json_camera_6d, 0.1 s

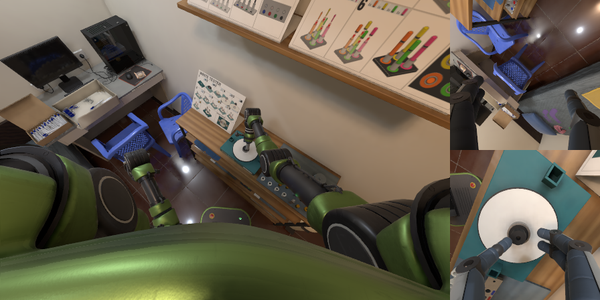R 141 -37 991, -1 40 92, 6 -92 40, 41, tips 0 -30 145, 12 28 147, -12 28 147. L -435 98 805, -35 -4 94, -13 99 0, 126, tips 0 75 145, 12 -74 147, -12 -74 147. Base. Camera 981, 0 -44 -90
{"right": {"position": [0.141, -0.037, 0.991], "rotation": [-0.998, -0.059, 0.013, 0.059, -0.915, 0.398], "gripper": 0.041, "thumb": [0.000, -0.030, 0.145], "index": [0.012, 0.028, 0.147], "middle": [-0.012, 0.028, 0.147]}, "left": {"position": [-0.435, 0.098, 0.805], "rotation": [0.928, 0.117, 0.354, -0.125, 0.992, -0.001], "gripper": 0.126, "thumb": [0.000, 0.075, 0.145], "index": [0.012, -0.074, 0.147], "middle": [-0.012, -0.074, 0.147]}, "base": [0.000, 0.000, 0.000]}

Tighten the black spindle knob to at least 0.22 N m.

{"right": {"position": [0.142, -0.036, 0.990], "rotation": [-0.842, 0.484, -0.238, -0.539, -0.770, 0.342], "gripper": 0.040, "thumb": [0.000, -0.030, 0.145], "index": [0.012, 0.028, 0.147], "middle": [-0.012, 0.028, 0.147]}, "left": {"position": [-0.435, 0.098, 0.805], "rotation": [0.928, 0.117, 0.354, -0.125, 0.992, 0.000], "gripper": 0.126, "thumb": [0.000, 0.075, 0.145], "index": [0.012, -0.074, 0.147], "middle": [-0.012, -0.074, 0.147]}, "base": [0.000, 0.000, 0.000]}
